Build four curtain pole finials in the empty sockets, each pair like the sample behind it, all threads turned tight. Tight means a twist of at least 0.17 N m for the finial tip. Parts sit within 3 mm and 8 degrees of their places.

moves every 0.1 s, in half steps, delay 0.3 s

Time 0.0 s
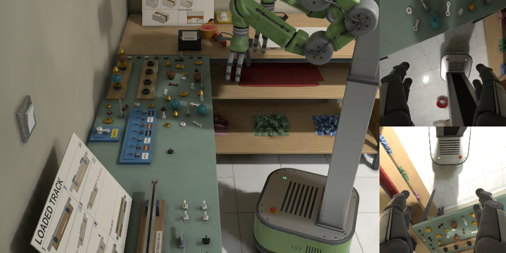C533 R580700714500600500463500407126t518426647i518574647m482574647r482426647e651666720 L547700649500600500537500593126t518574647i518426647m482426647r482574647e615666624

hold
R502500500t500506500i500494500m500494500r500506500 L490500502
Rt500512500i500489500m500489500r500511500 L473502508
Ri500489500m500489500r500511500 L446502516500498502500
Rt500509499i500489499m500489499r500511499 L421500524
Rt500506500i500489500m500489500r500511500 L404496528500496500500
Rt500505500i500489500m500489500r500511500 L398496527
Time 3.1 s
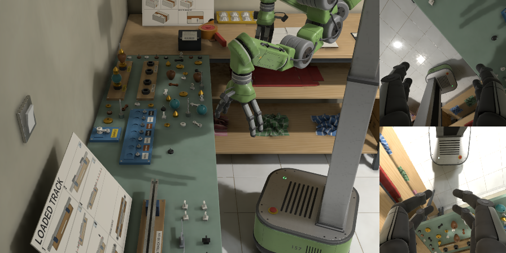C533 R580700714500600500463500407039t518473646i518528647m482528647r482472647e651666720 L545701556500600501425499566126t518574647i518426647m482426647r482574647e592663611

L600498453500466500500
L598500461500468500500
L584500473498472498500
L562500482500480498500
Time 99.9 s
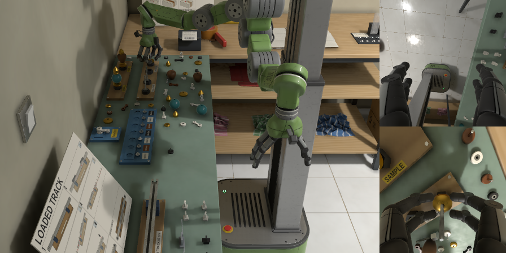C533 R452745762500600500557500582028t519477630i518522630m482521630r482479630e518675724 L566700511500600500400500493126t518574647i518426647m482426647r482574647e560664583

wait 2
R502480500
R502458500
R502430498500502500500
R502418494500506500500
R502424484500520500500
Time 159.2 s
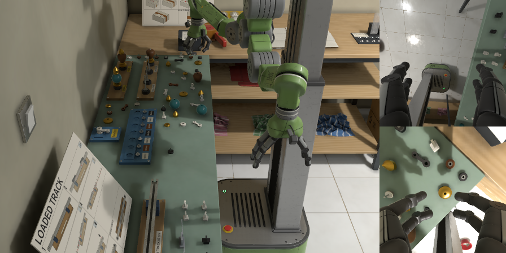C533 R510739772500600499578500562046t519466635i518528630m482527630r482473630e553685709 L566700511500600500400500493126t518574647i518426647m482426647r482574647e560664583

R500500500t500497503i500494498m500494498r500506498
Rt500498499i500499500m500499500r500500501
R500510500t500502497m500501501r500499501
R498524498
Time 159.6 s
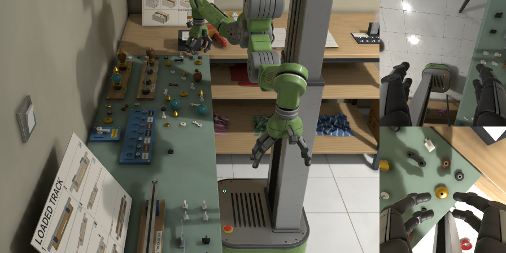C533 R510739772500600500578500562039t519470633i518525630m482524630r482476630e553685709 L566700511500600500400500493126t518574647i518426647m482426647r482574647e560664583

R498542498t500503499
R498558498t500503500
R500556498
R500542498
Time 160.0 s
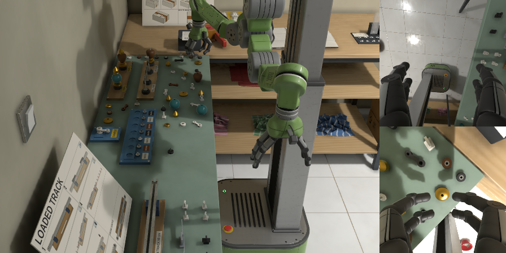C533 R510744772500600500578500562036t519472631i518524630m482525631r482476631e553687709 L566700511500600500400500493126t518574647i518426647m482426647r482574647e560664583

R500524500
hold
hold
hold
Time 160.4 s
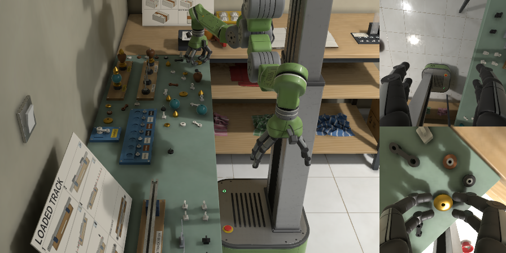C533 R510753772500600500578500562034t519475631i518525630m482525631r482475631e553689708 L566700511500600500400500493126t518574647i518426647m482426647r482574647e560664583

Rt500506500i500495500m500494500r500506500
Rt500511500i500489500m500489500r500511500
Rt500511500i500488500m500488500r500512500
Rt500509500i500495500m500495500r500505500
Rt500496499i500499499m500499499r500502499
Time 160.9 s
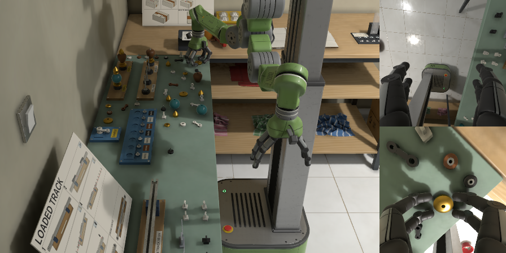C533 R510753772500600500578500562030t519477631i518523630m482523631r482478631e553689708 L566700511500600500400500493126t518574647i518426647m482426647r482574647e560664583

Rt500497497i500495496m500495496r500505496
Rt500499497i500492495m500491495r500508495
Rt500502498i500492496
Ri500492496m500492496r500510495
